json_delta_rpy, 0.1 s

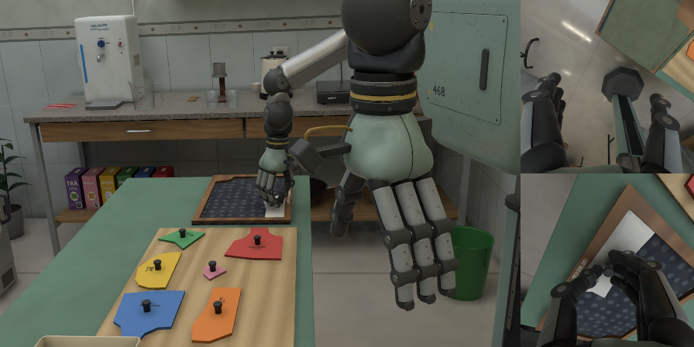R 285 -560 33, 6 0 -100, 93 36 6, 14, tips 0 -15 145, 23 11 146, 0 16 148, -23 11 146. L 422 296 315, 0 0 -100, 14 -99 0, 126, tips 0 76 145, 23 -74 147, 0 -74 147, -23 -74 147. Base. Camera 650 734 570, -23 -92 -33, -97 26 -4

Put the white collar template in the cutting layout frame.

{"right": {"grip": 0.12, "index": {"index_x": 0.0, "index_y": 1.1, "index_z": 0.0}, "middle": {"middle_x": 0.0, "middle_y": 1.3, "middle_z": -0.1}, "ring": {"ring_x": 0.0, "ring_y": 1.1, "ring_z": 0.0}}}
